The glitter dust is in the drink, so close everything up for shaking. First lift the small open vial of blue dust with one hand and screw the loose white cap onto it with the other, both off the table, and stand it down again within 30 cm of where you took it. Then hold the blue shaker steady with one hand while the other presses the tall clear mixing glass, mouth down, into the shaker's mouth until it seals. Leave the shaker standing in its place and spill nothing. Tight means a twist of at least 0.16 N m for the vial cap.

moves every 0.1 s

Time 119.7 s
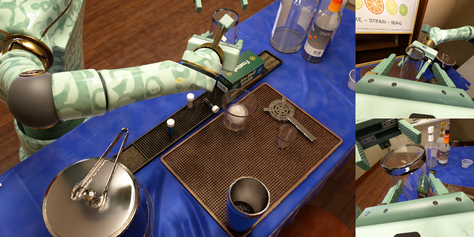C554 R525635407534538586593500464071e441603331 L524616410511528405401500488096e475603521

hold
hold
hold
hold
hold
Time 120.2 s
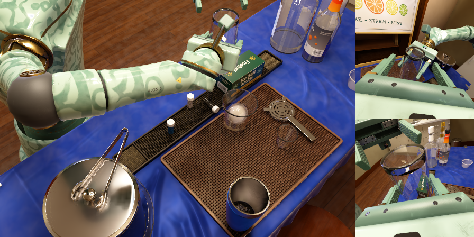C554 R525635407534538586593500464071e441603331 L524616410511528405401500488096e475603521

hold
hold
hold
hold
hold
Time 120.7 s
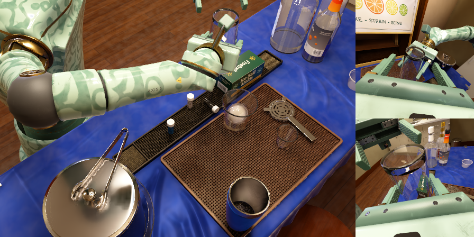C554 R525635407533538586593500464071e441603331 L524616410511528405401500488096e475603521

L500502494
L501505487
L501507482
L501507482
L501507482
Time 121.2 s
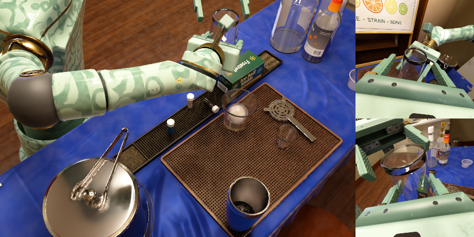C554 R525635407534538586593500464071e441603331 L524619403511528405401500488096e477605516

L501507482
L501507483
L501506486
L500503491
L500500497500500500460
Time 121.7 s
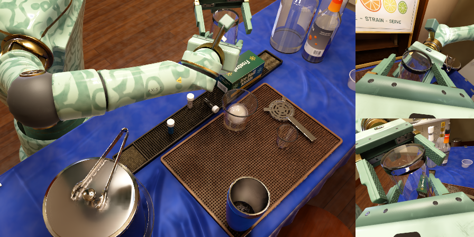C554 R525635407534538586593500464071e441603331 L525623395511528405401500488096e479608508

L499499500500500500460
L499499501500500500460
L499499501500500500460
R499499500500500500539 L499499500500500500490
L499499500500500500490
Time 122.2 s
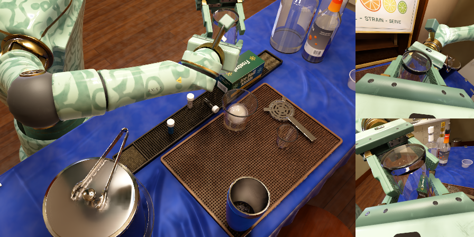C554 R525635407533538586593500464071e441603331 L525623395511528405401499488063e479608508

L499499500500500500490
hold
R498498499
R495495491
R491491481
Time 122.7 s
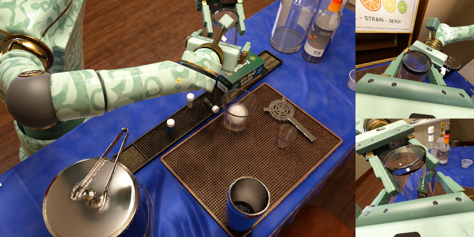C554 R525635406533538586593500464110e440603331 L526623395511528405401499488063e479608508

R487487471
R487484465500502499500
R501481462500508495500
R516481462500515490500
R526483465501521487500
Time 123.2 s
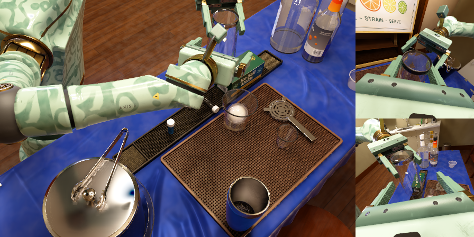C554 R524626388545534582588493454110e429604324 L525623395511528405401499488063e479608508

R528486466503524486500
R527489465507525488500
R525493464511525490500
R522499464513526493500
R518504464514526495500
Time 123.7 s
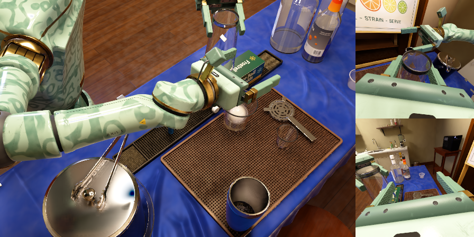C554 R538622370581513557558488420110e424613318 L525623395511528405401499488063e479608508

R513509465514526498500
R509515466513526500500
R505519469512527503500
R502522472512527505500
R498523475510527505500e507505501
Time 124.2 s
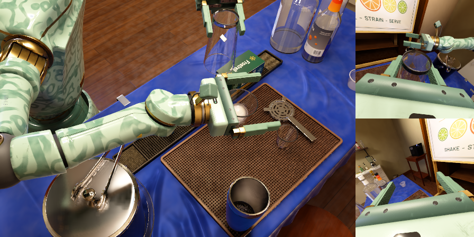C554 R543630353599506516515510402110e423622314 L525623395511528405401499488063e479608508

R496525477508527506500e511502503
R494526480506528508500
R492526482505528508500
R490526484503528508500
R489526484503528509500
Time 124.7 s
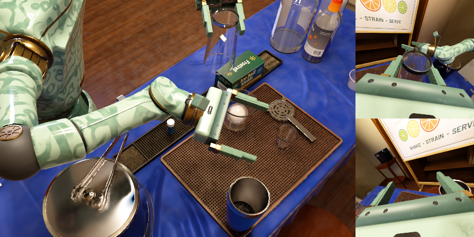C554 R540644342593519469465520408110e431620318 L525623395511528405401499488063e479608508

R489525485500528509500
R488526486496528509500
R486526488494528509500e539494528
R486525488493527509500
R487527488494523508500
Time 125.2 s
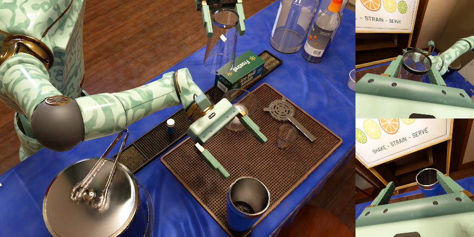C554 R534658335563528428424507436110e448615330 L526623395511528405401499488063e479608508

R488529488496518505500
R491527489498510503500
R495522491
R497512496
R498504499
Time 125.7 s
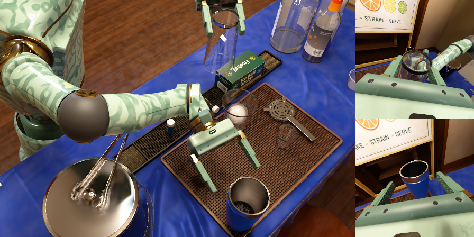C554 R531670329549528417414500449110e455618334 L525623395511528405401499488063e479608508

hold
hold
hold
hold
L499498501
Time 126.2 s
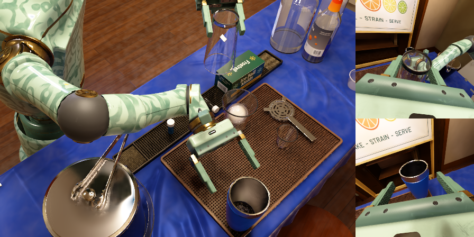C554 R531670330549528418414500449110e455618334 L525623395511528405401499488063e479608508

hold
hold
hold
hold
hold
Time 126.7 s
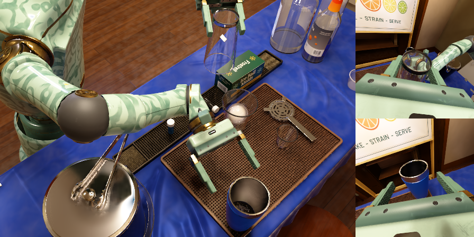C554 R531670329549528418414500449110e455618334 L526623395511528405401499488063e479608508

hold
hold
hold
hold
hold
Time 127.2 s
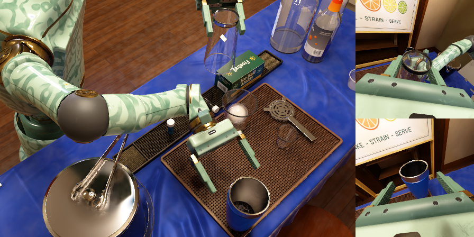C554 R531670329549528418414500449110e455618334 L526623395511528405401499488063e479608508

hold
hold
hold
hold
hold
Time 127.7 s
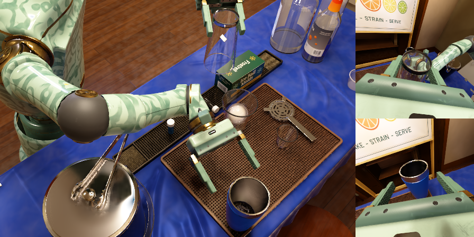C554 R531670329549528418414500449110e455618334 L526623395511528405401499488063e479608508

hold
hold
hold
hold
hold
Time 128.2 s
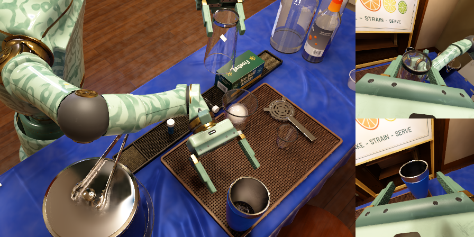C554 R531670329549528418414500449110e455618334 L526623395511528405401499488063e479608508

hold
hold
hold
hold
hold
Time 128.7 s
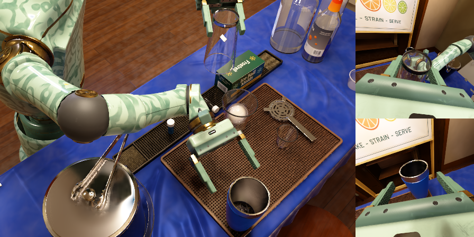C554 R531670329549528418414500449110e455618334 L526623395511528405401499488063e479608508

hold
hold
hold
hold
hold
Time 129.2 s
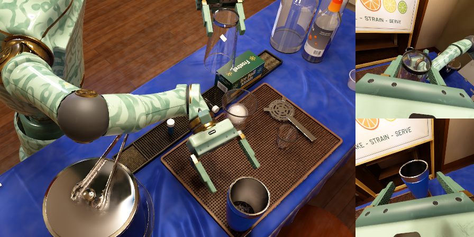C554 R531670329549528418414500449110e455618334 L526623395511528405401499488063e479608508

hold
hold
hold
hold
hold
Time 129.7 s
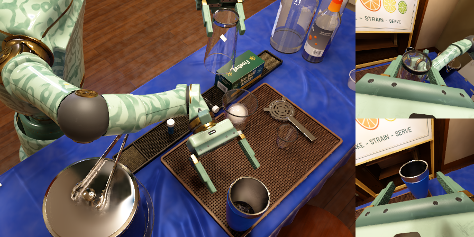C554 R531670329549528418414500449110e455618334 L526623395511528405401499488063e479608508

hold
hold
hold
hold
hold
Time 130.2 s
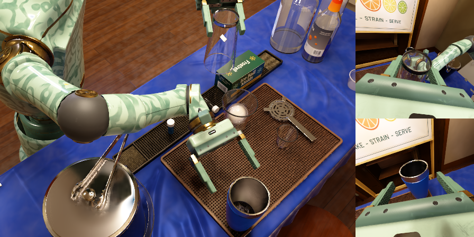C554 R531670329549528418414500449110e455618334 L526623395511528405401499488063e479608508

hold
hold
hold
hold
hold
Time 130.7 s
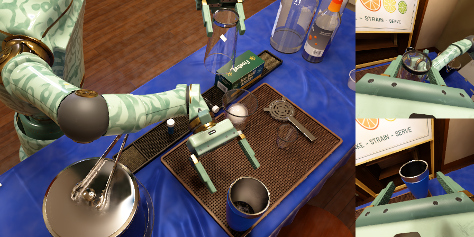C554 R531670329549528418414500449110e455618334 L526623395511528405401499488063e479608508

hold
hold
hold
hold
hold
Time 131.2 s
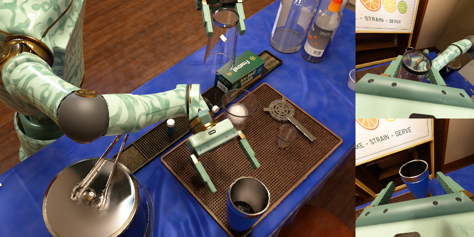C554 R531670329549528418414500449110e455618334 L526623395511528405401499488063e479608508

hold
hold
hold
hold
hold
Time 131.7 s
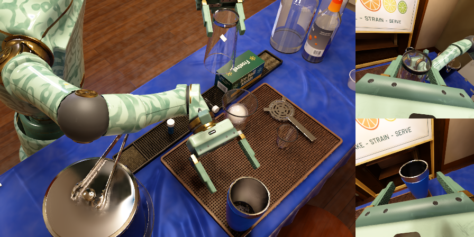C554 R531670329549528418414500449110e455618334 L526623395511528405401499488063e479608508

hold
hold
hold
hold
hold
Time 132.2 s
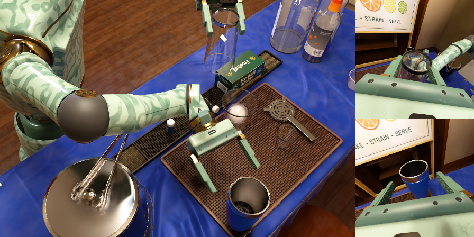C554 R531670329549528418414500449110e455618334 L526623395511528405401499488063e479608508

hold
hold
hold
hold
hold
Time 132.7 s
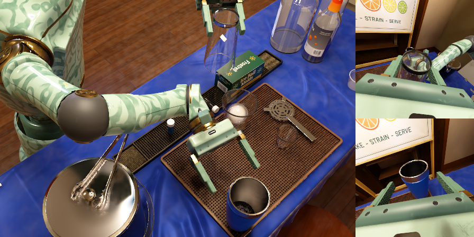C554 R531670329549528418414500449110e455618334 L526623395511528405401499488063e479608508

hold
hold
hold
hold
hold
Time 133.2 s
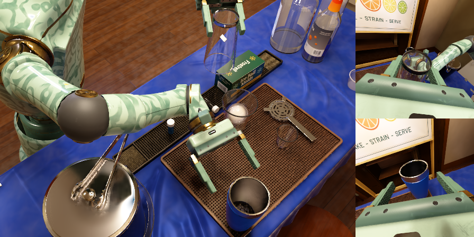C554 R531670329549528418414500449110e455618334 L526623395511528405401499488063e479608508

hold
hold
hold
hold
hold
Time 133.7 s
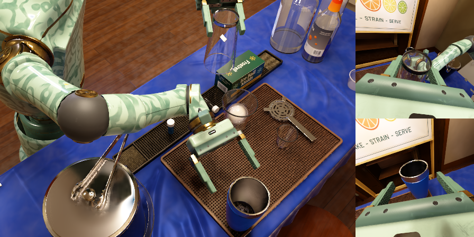C554 R531670329549528418414500449110e455618334 L526623395511528405401499488063e479608508

hold
hold
hold
hold
hold
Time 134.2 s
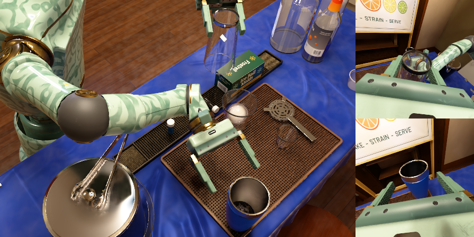C554 R531670329549528418414500449110e455618334 L526623395511528405401499488063e479608508

hold
hold
hold
hold
hold
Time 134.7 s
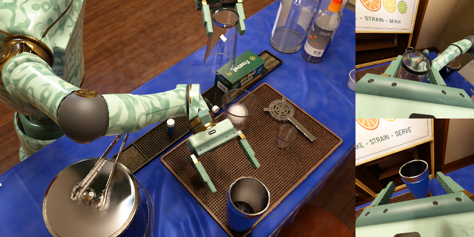C554 R531670329549528418414500449110e455618334 L526623395511528405401499488063e479608508

hold
hold
hold
hold
hold
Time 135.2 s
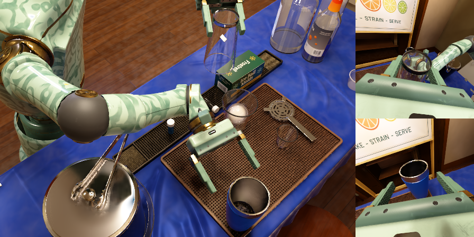C554 R531670329549528418414500449110e455618334 L526623395511528405401499488063e479608508

hold
hold
hold
hold
hold
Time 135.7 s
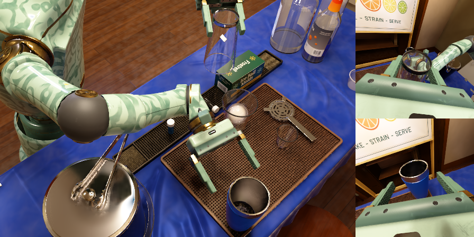C554 R531670329549528418414500449110e455618334 L526623395511528405401499488063e479608508

hold
hold
hold
hold
hold
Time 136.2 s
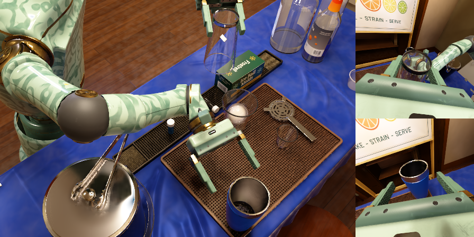C554 R531670329549528418414500449110e455618334 L526623395511528405401499488063e479608508

hold
hold
hold
hold
hold
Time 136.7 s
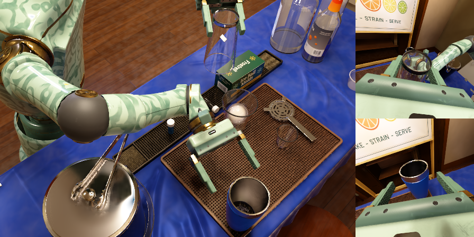C554 R531670329549528418414500449110e455618334 L526623395511528405401499488063e479608508

hold
hold
hold
hold
hold
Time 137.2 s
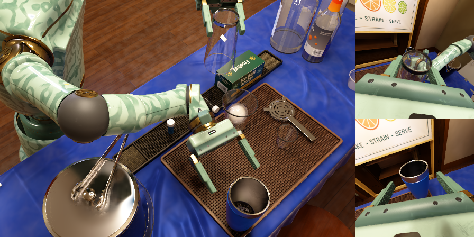C554 R531670329549528418414500449110e455618334 L526623395511528405401499488063e479608508

hold
hold
hold
hold
hold
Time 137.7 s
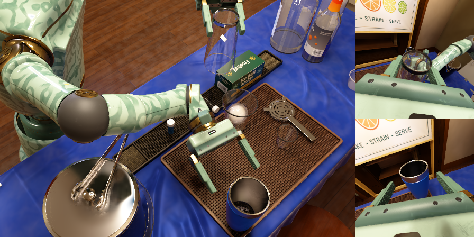C554 R531670329549528418414500449110e455618334 L526623395511528405401499488063e479608508

hold
hold
hold
R503502494
R507505487
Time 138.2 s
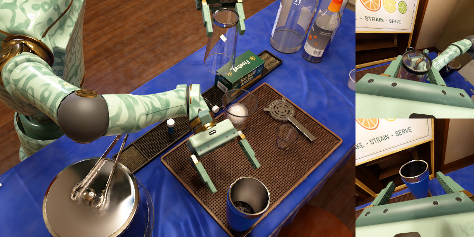C554 R531671329549528418414500449110e455619334 L525623395511528405401499488063e479608508

R509507483e500510496
R510507482e501512496
R510508481
R509508482499500500500
R509506483
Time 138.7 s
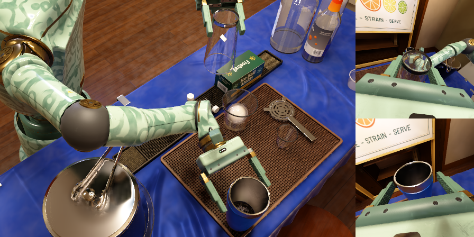C554 R537675319549528417414500449110e456624333 L526623395511528405401499488063e479608508

R507505486 L498498501
R504503492
hold
hold
R499499500500500500460
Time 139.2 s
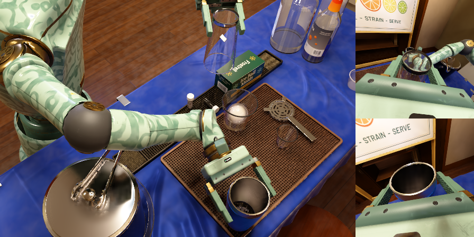C554 R539677316549527417414500449110e456625333 L525623396511528405401499488063e479608508

R499499500500500500460
R499499500500500500460
R499499501500500500490
R499497501500500500490
R499490501500499500490
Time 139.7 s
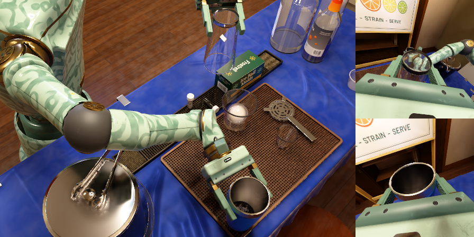C554 R539677315549528417414500449088e456625333 L525623395511528405401499488063e479608508

R499480504
R499473516500495499500
R498472530500490499500
R496480541500486500500e490490495
R494489548500484500500
